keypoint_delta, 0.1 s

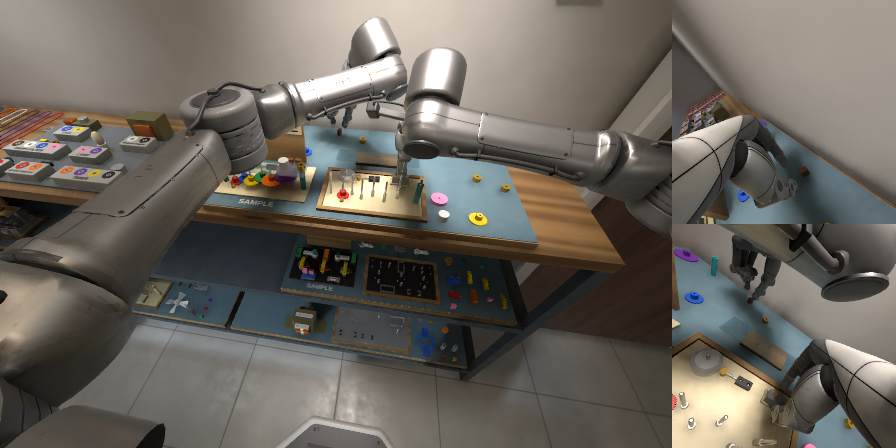R 144 370 507, -2 100 -8, 20 9 98, 13, tips 15 30 134, 16 72 135, 7 47 78, -11 44 70. L 7 361 714, 7 99 12, 85 0 -52, 9, tips 16 -32 134, 17 -69 136, 7 -47 81, -11 -44 71. Base. Camera 1297, 0 74 68, 100 0 0

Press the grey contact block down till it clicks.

R503510500500500505499500496t501502500i500498500m500500501r500500500 L499500500497500503505500498t501500500i500500500m500500500r500500500 B500500500
